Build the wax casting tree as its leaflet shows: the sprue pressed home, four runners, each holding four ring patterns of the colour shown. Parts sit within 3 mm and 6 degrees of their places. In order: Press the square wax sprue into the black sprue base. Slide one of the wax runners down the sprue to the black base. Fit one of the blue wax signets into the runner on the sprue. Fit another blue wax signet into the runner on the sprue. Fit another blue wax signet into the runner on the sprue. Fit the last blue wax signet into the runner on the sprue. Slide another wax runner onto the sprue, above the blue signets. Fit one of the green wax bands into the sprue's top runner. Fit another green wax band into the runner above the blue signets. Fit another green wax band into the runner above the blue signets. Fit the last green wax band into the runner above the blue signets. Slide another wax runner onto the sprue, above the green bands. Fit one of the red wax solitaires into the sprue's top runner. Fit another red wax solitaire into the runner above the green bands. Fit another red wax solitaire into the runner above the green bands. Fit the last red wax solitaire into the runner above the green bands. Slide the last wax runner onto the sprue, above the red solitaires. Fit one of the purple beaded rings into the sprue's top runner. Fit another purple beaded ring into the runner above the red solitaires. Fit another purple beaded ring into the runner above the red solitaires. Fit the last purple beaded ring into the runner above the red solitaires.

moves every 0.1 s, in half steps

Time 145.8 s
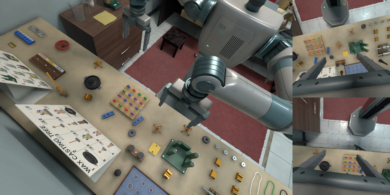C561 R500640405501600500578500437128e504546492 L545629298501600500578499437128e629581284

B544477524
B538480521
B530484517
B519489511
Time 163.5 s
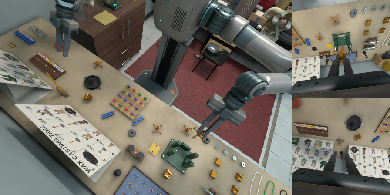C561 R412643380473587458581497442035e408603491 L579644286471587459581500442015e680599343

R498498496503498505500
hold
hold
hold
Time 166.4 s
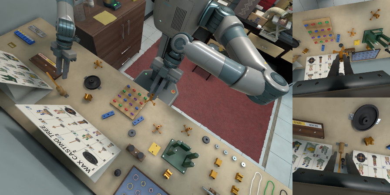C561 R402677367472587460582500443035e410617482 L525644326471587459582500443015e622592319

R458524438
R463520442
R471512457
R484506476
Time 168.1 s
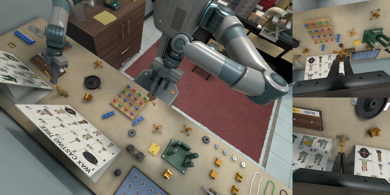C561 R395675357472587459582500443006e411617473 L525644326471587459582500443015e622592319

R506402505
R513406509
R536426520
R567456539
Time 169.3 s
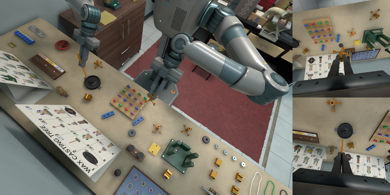C561 R433663379471586459582500443006e409611481 L525644326471587459582500443015e622592319

R528558516
R513540506
hold
hold
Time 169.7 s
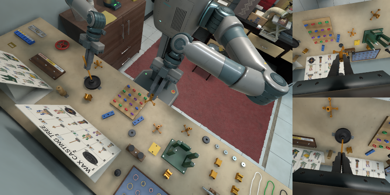C561 R436670380471587459582500443006e410615481 L525644326471587459582500443015e622592319

R503502503
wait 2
R502504504
R502510504499502502500
R502512504
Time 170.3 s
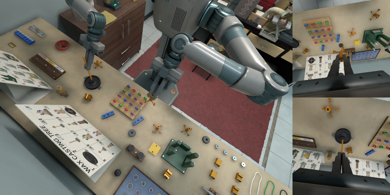C561 R436671381471587459582500442006e410616481 L525644326471587459582500443015e622592319

R503514503
R502512501
R502512501
R502514501
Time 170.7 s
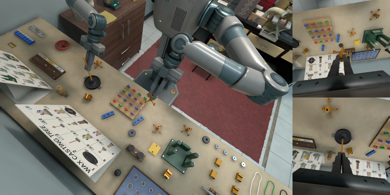C561 R436673381471586459581500442006e410617481 L525644326471587459582500443015e622592319

R503516503
hold
hold
hold
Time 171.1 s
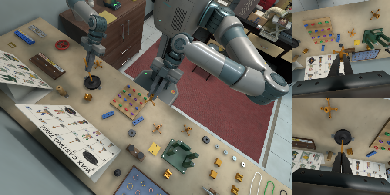C561 R436675381470586459581500442006e410618481 L525644326471587459582500443015e622592319

hold
R502508501
R502514501
R502520501
R503522503
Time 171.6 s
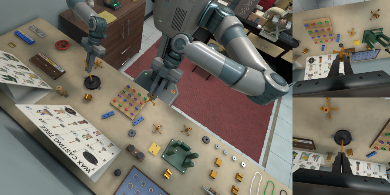C561 R436677381471586459581500442006e410619481 L525644326471587459582500443015e622592319

R503520503
R503520503
hold
hold
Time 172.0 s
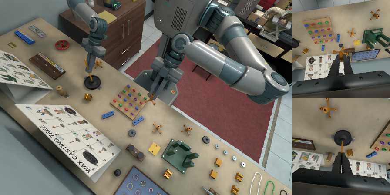C561 R436677381470586458581500442006e410620481 L526644327471587459582500443015e622592319

R500510503
R502502504
R502498504
R502494504
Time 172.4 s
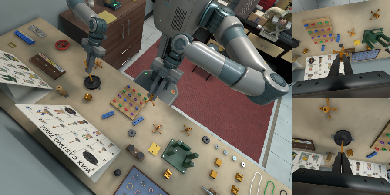C561 R436677380471586459581500442006e410620481 L525644326471587459582500443015e622592319

R502492504
hold
hold
hold
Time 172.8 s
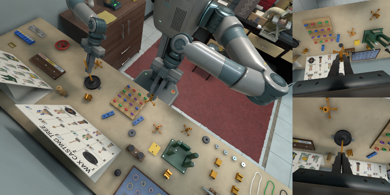C561 R436677380471587459581500442006e410619481 L525644326471587459582500443015e623592319

R503492505499500502529
hold
hold
hold
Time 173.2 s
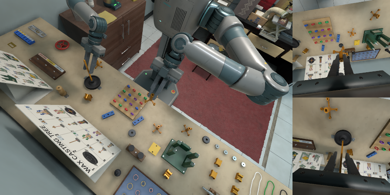C561 R436676381470586459581500442035e410619481 L525644327471587459582500443015e622592319

R503502503 L497502503500502500500
R516496519 L477500515500510500500
R530488539 L452496532500518500500
R537480558 L418490554500530500500
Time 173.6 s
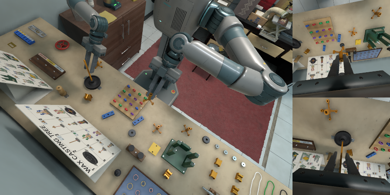C561 R438676383470586459581500442035e410619482 L522644328470587460579500439015e620592319

R532478567501500498500 L392488571500538500500
R501476569504500495500 L373486581500546500500
R465476570508500494500 L367486586500548500500e384498507
R427472574512500492500 L365486588500550503500e383500514
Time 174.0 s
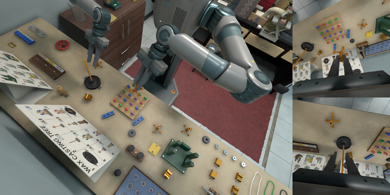C561 R439672393472587460581500442035e409616490 L504642339462587468564499423015e603590320

R403470580515500489500 L367484586500550503500e384500519
R391466586516500487500 L367486586500550503500
R384464588516500487500 L367484586502550501500
R382464589518500489500 L367486586502550501500
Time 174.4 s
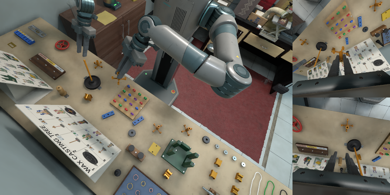C561 R422667406477592468581500442035e409609510 L482640352455587480540500409015e585588323

R381464588518500489500 L367486586500548503500
R381464588518500489500e510474550 L368486585500548503500e421516525
R381464588518500489500 L368486585500548503500e384514551
R382464586516502490500 L368488585502550501500
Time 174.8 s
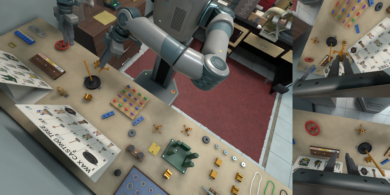C561 R403661420484596477582500442035e411605523 L460637366451587493514500401015e568588329

R389466584516502490500 L371492584500548500500
R405472572513500490500 L383500576499544502500
R429476555511500493500 L402506563500536503500
R457486535 L434522544500526503500
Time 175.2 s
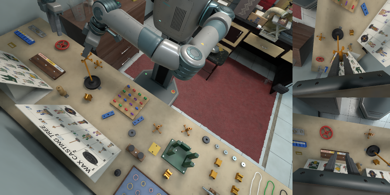C561 R386656432490598484582499442035e413603528 L440637378452587505489500401015e550590339

L462534526
L487532512
L498520506
R502498501
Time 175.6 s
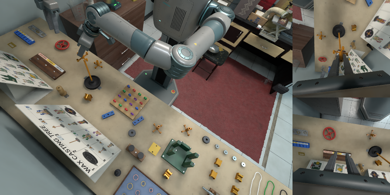C561 R383655434490598485581500442035e413602528 L435641381451587509483501401015e546593342

hold
hold
hold
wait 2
R506498500 L507500501
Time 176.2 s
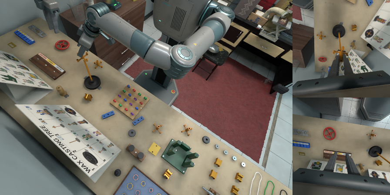C561 R383655434490598485581500442035e413602528 L435642381451587509483500401015e546593342

R507498498 L509500502
hold
hold
hold
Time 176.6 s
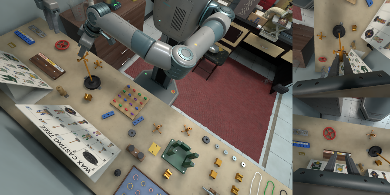C561 R383655434490598485581500442035e413602528 L436642381451587509483500401015e547593341

hold
L504508501500502500500
L506514502500504500500
L506518502
L506518502
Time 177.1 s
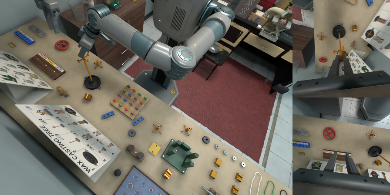C561 R383655434490598485581500442035e413602528 L436643382452587509482501402015e547595341

L504516501
L504516501
L504518501
L503518503
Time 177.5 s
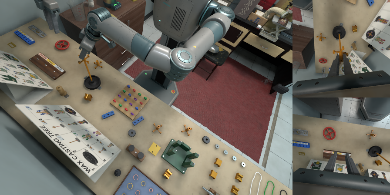C561 R383655434490598485581500442035e413602528 L436646381452587509482500402015e547596341

L503514503
hold
hold
hold
